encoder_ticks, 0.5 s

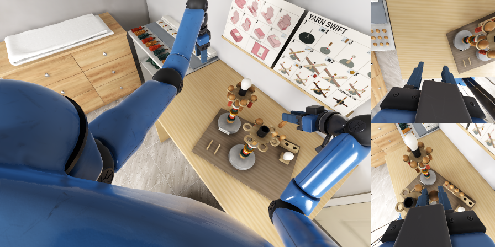R joints 11 21 124 36 -109 -29, 570 -180 382, 53 47 -71, 67 -74 0, 27. L joints 6 64 53 8 -110 -44, 749 253 392, 13 -11 -99, -66 -75 0, 48. Torso joints 743. Base. Camera 93 29 874, 48 23 -85, 43 -90 0
2168,2289,3454,2462,806,1714,27,2112,2778,2647,2135,799,1545,48,743,0,0,2048

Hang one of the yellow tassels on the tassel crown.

2134,2264,3499,2448,799,1744,0,2112,2778,2645,2135,800,1545,48,743,0,0,2048
